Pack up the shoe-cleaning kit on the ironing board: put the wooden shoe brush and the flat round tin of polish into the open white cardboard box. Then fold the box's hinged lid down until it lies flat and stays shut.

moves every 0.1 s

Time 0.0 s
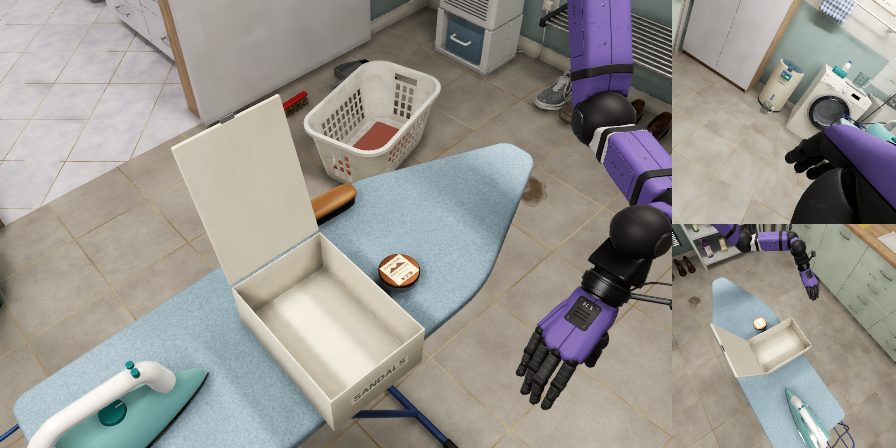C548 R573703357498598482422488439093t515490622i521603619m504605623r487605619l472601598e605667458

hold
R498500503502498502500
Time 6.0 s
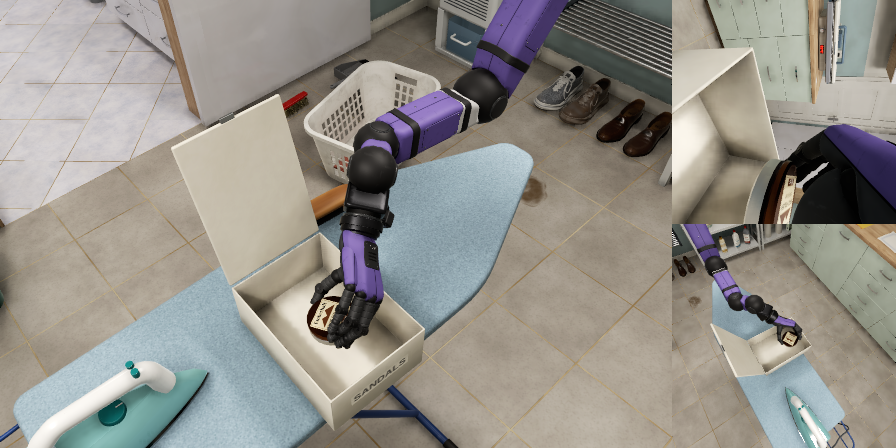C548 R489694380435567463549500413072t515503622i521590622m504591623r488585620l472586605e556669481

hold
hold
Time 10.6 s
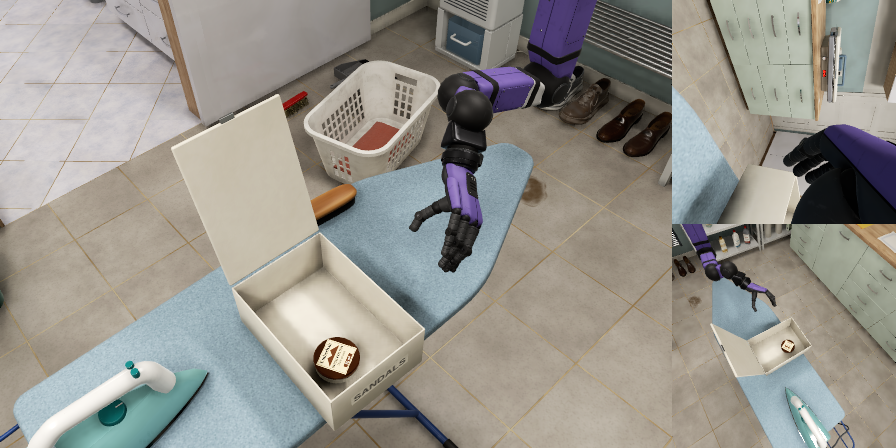C548 R530699420435567464549500413089t515495622i522599620m504599623r487599620l472598600e595687514

B500465501
B500453501
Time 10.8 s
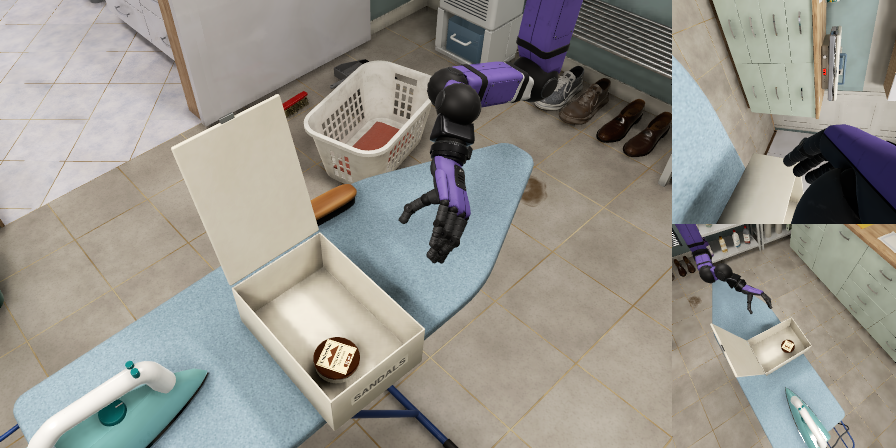C548 R525699426435567464549500413089t515495622i522599620m504599623r487599620l472598600e591687519

B500444501
B500437501
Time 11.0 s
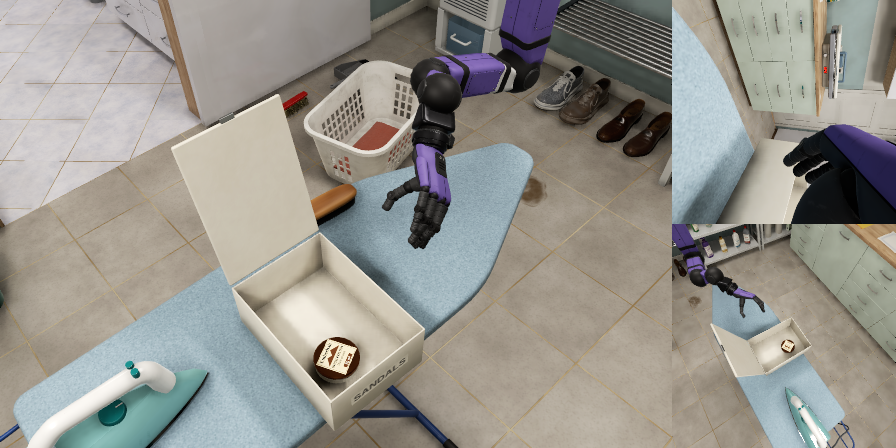C548 R520699432435567464549500413089t515495622i522599620m504599623r487599620l472598600e584687527

B500433501
B500432501
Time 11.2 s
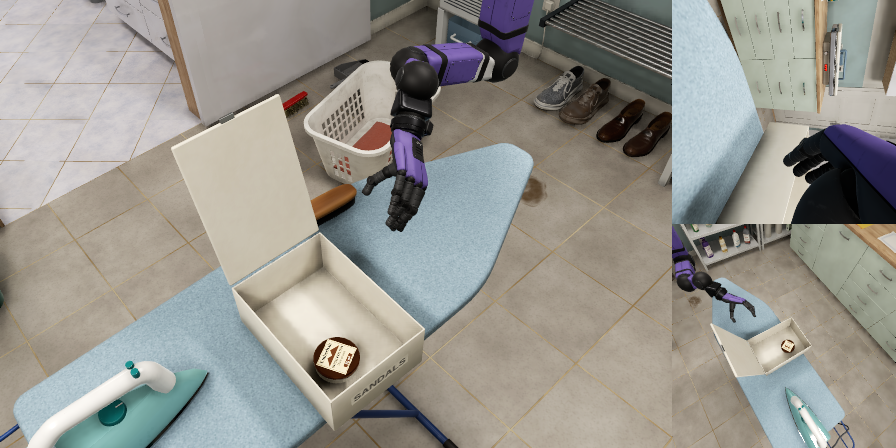C548 R509699445435567464549500413089t515495622i522599620m504599623r487599620l472598600e575687537

B499434501
B499439501
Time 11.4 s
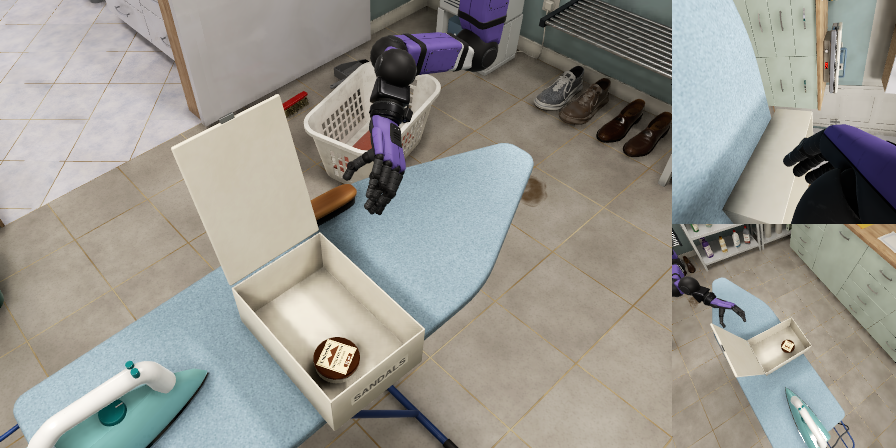C548 R500699455435567464549500413089t515495622i522599620m504599623r487599620l472598600e566687548

B500446501
B500456501
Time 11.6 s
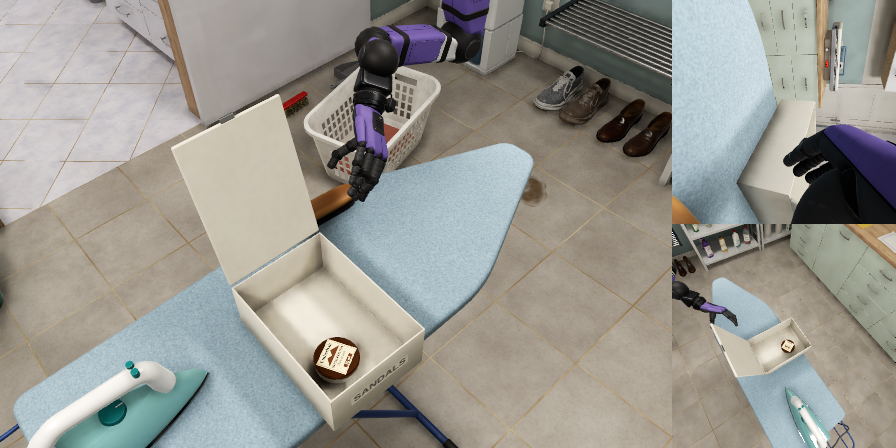C548 R493699463435567463549500413089t515495622i522599620m504599623r487599620l472598600e558687557

B500468500
B500481500
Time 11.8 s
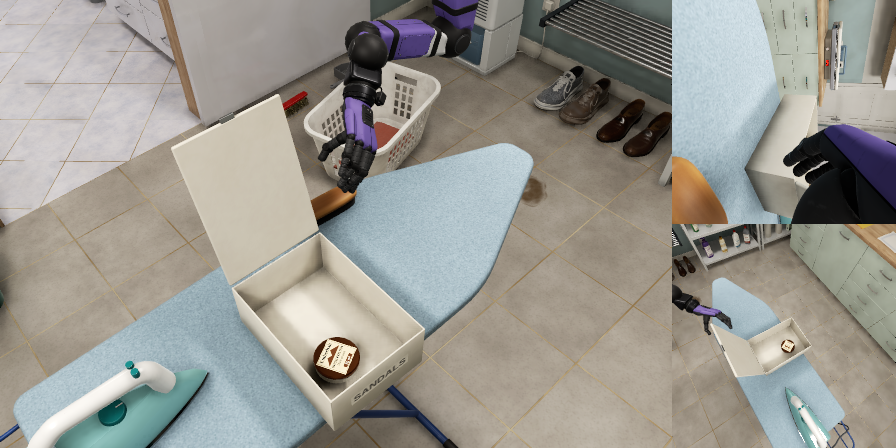C548 R489699468435567463549500413089t515495622i522599620m504599623r487599620l472598600e553687562

hold
hold
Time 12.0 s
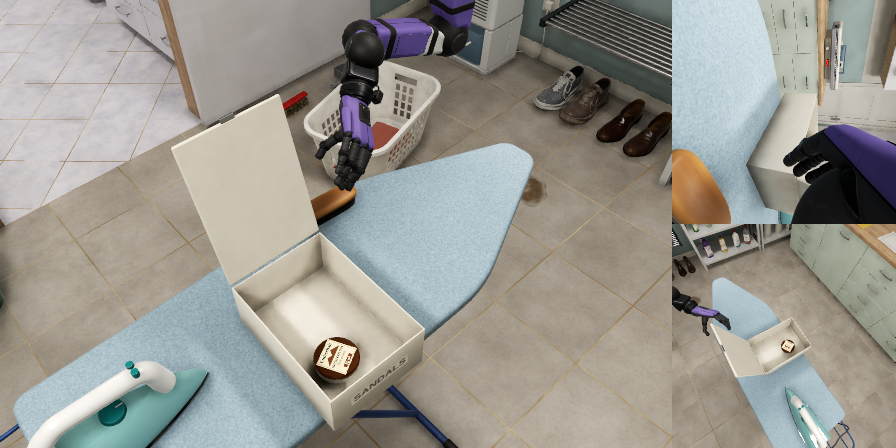C548 R488699468436567463549500413089t515495622i522599620m504599623r487599620l472598600e552687564

hold
hold
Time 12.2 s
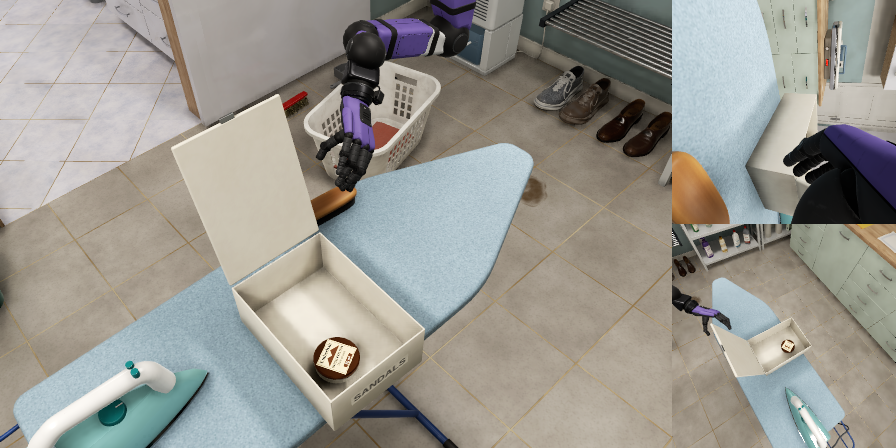C548 R489699468436567463549500413089t515495622i522599620m504599623r487599620l472598600e552687563

hold
hold
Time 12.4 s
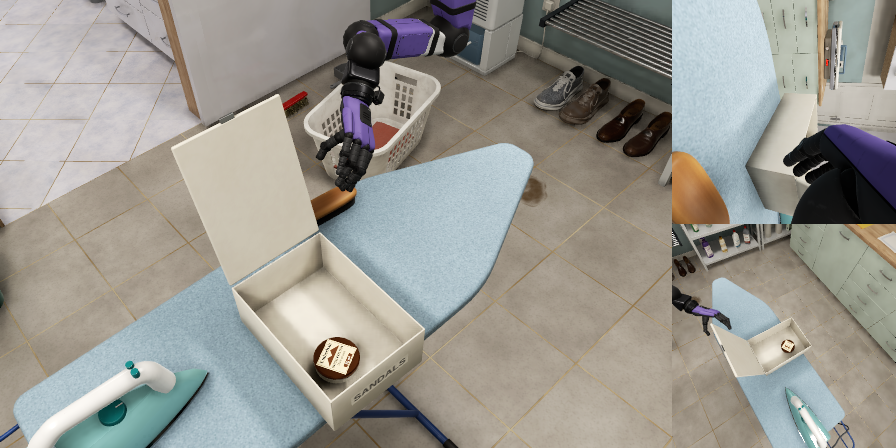C548 R489699468435567463549500413089t515495622i522599620m504599623r487599620l472598600e552687563

hold
hold
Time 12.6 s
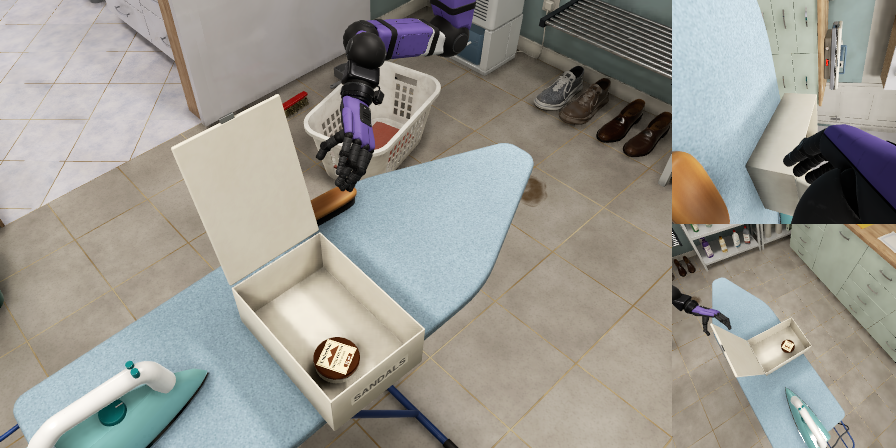C548 R489699468435567463549500413089t515495622i522599620m504599623r487599620l472598600e552687563

R496510500501500499500t500506501i500491503m500493500r500494500l500497502
R491520499501501498500m500491500r500491500l500493503
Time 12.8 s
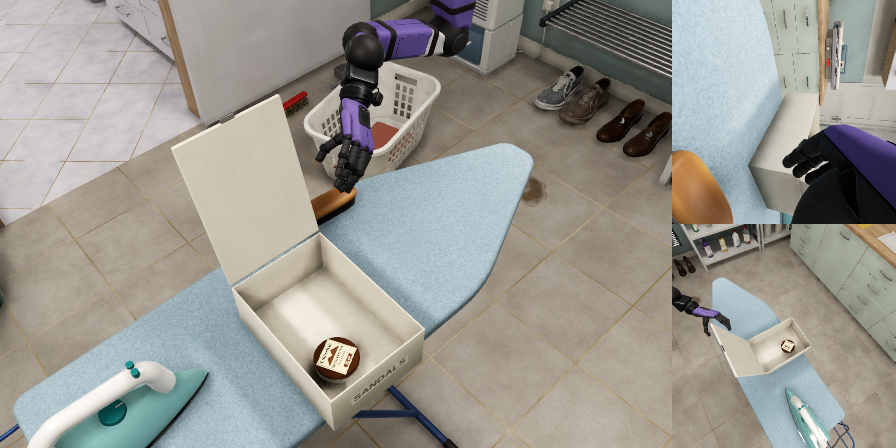C548 R488702468436568464549500413082t515498622i522594622m504596623r488596620l472596601e552687563

R487531498502501496500t500505500m500496500r500497500
R487536498502501496500t500504500m500496500r500497500l500498501
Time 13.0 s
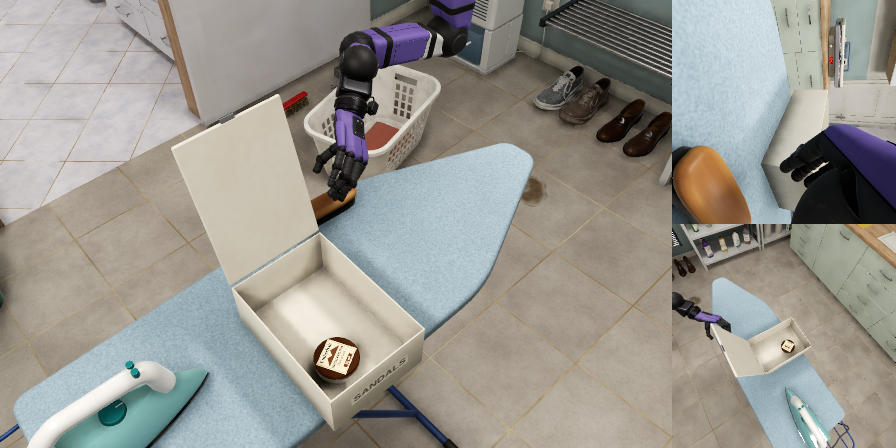C548 R485708467438570466549500413075t515501622i521590623m504592623r488593620l472591603e551687563

R488535498501501497500t500503500r500498500l500499500
R493533499t500504500l500499500
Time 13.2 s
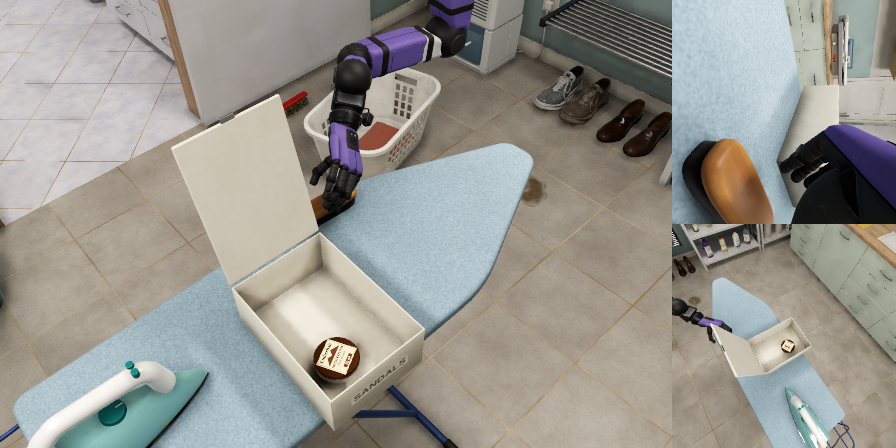C548 R483716467439572466548500412072t515503622i521590623m504590623r488591620l472591603e551687563

R496527499i499497500m500500499
R498521500i499500500l500503499
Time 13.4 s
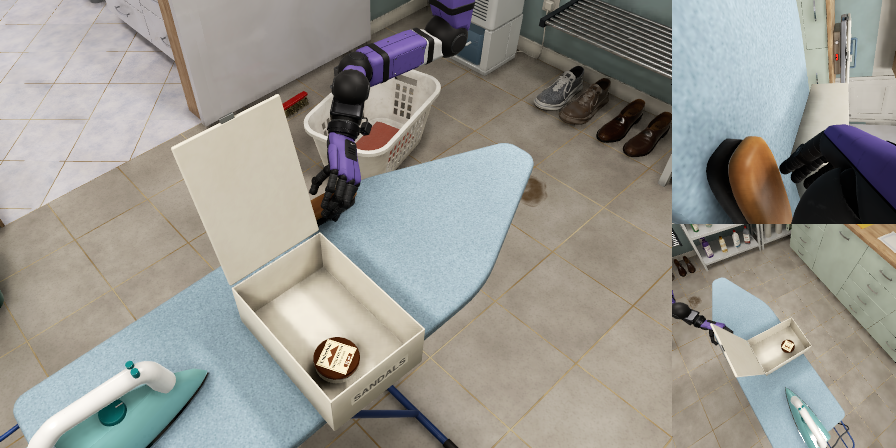C548 R482721467439572466548500412069t515505622i521588623m504590623r488591620l472591603e551687563

R499511500500500500500l500500501
Ri500501500
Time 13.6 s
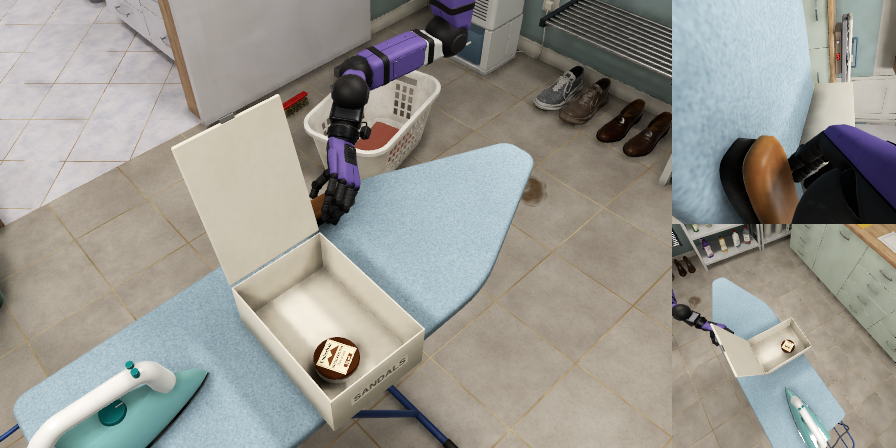C548 R482723467439572466548500412070t515506622i521590623m504591622r488591620l472592603e552687563

R500500500m500499501
hold
Rt500504500i500496500m500495500r500498500l500497501
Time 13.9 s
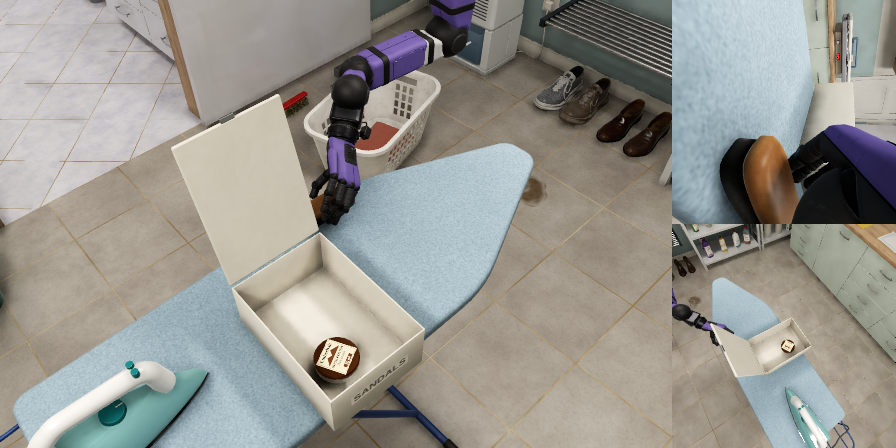C548 R482723467439572466548500412069t515506622i521589623m504590623r488591620l472590604e552687563

Rt500511500i500488500m500488500r500490500l500490503
Rt500511500i500488500m500488500r500490500l500490503
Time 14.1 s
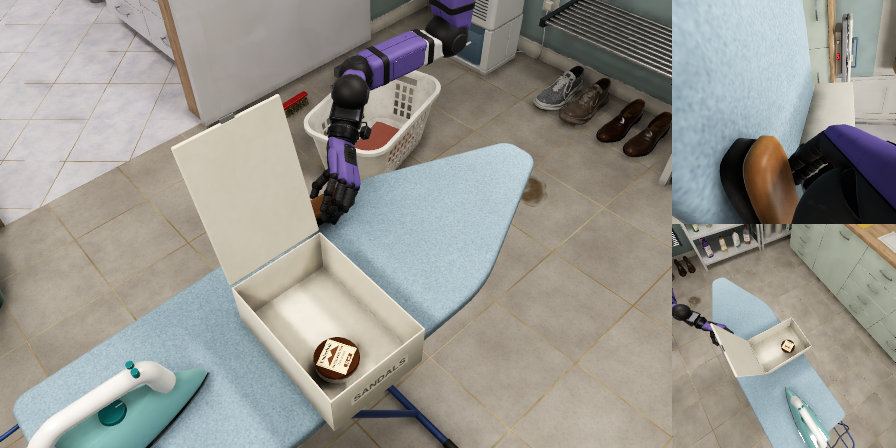C548 R482723467439572466548500412064t515508622i521587623m504587623r488590620l472589604e552687563

Rt500508500i500488500m500488500r500490499l500490502
Rt500504500i500489500m500488500r500489499l500489501
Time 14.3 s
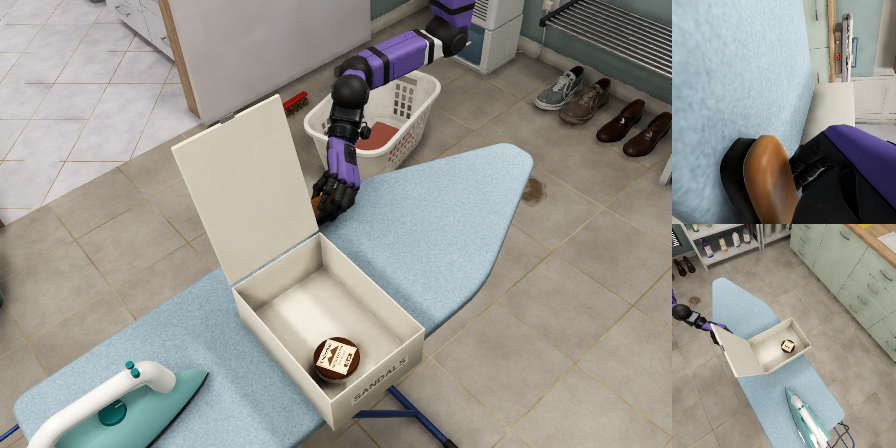C548 R482723467439572466548500412046t515516622i521576623m504577623r488580620l472580607e552687563

Rt500497500i500499500m500499500r500492500l500495501
Rt501507499i500498500m500500499
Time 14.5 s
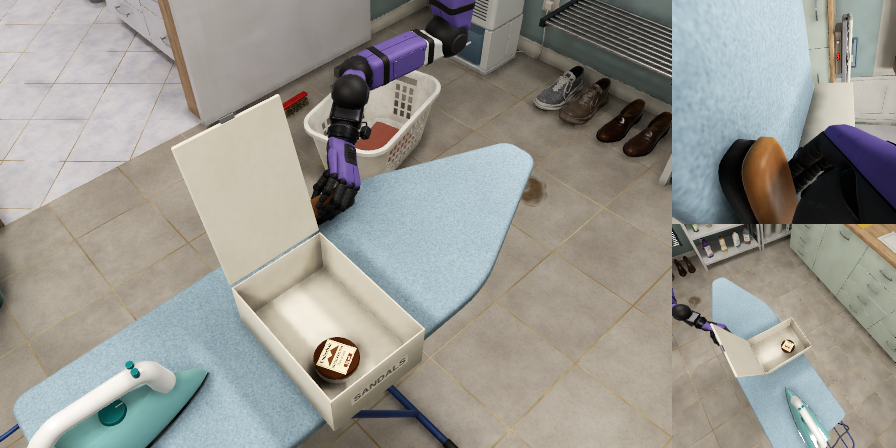C548 R482723467439572466548500412045t515514623i521573623m504574624r488574619l472574608e552687563

Rt501518496i500496499m500499498
R500498500i500492499
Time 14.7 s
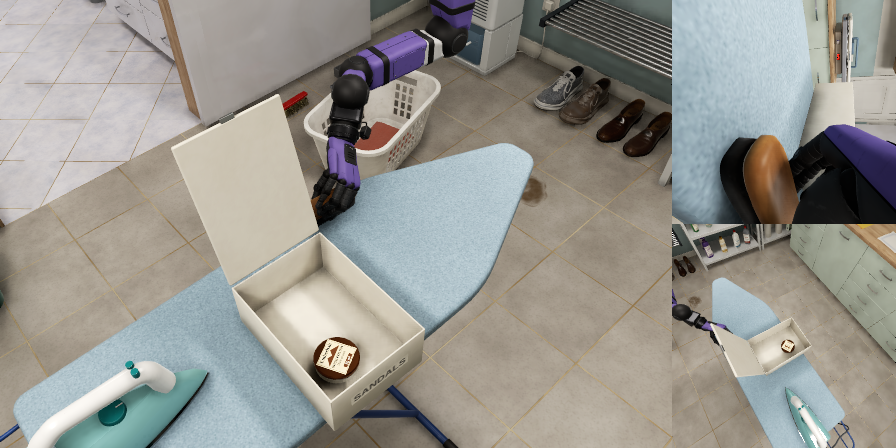C548 R482723467439572466548500412043t516517622i521574623m504576623r488573620l472575608e552687563

R502487500t501519495i500485497m500489498r500496500l501496500
R505473500500501500500i500484497r500494500l501493500
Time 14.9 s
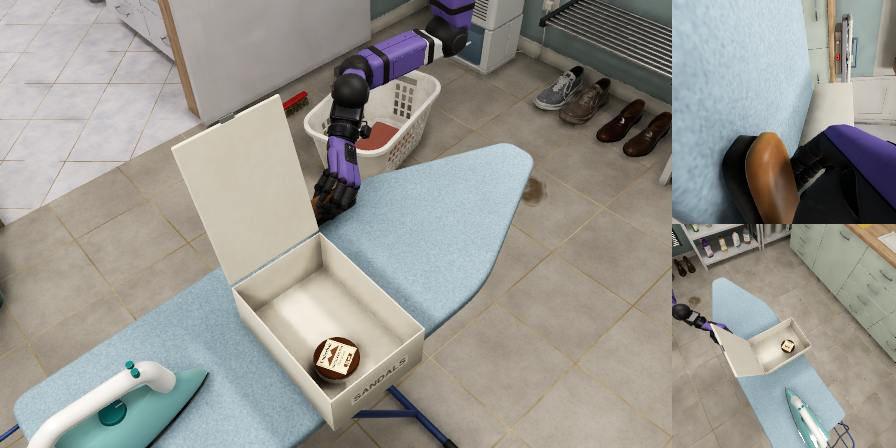C548 R482721467439572466548500412041t516519622i521574623m504576623r488572620l472573608e551687563

R516460499500502500500r500494500
R528455495t501518495i499488498l500497500
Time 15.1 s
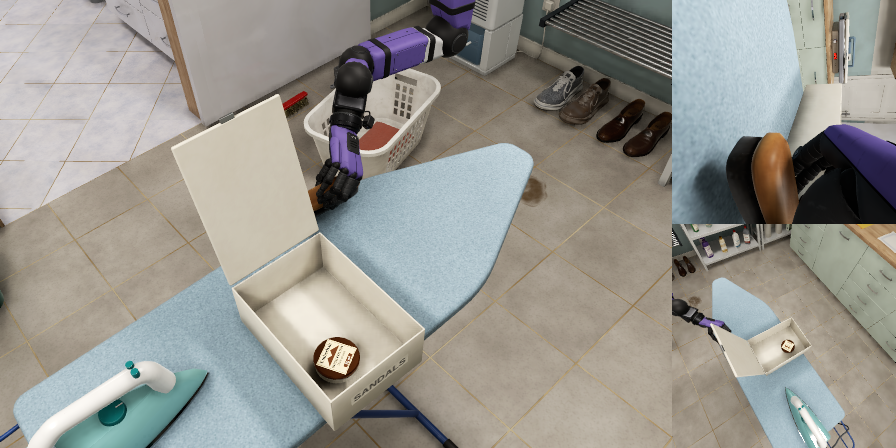C548 R483716467439572467547500412039t516518621i521571622m504573623r488568620l473569608e552687563

R536459483501499500500
R536467469500497500500
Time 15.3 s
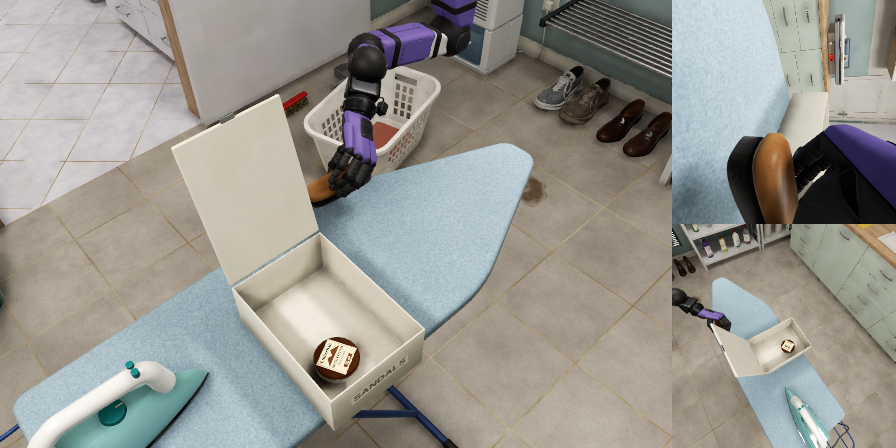C548 R492705465438572467547500412039t516518621i521570623m503573623r488566620l473568608e553687564

R536475457500495500500
R534482453500495499500
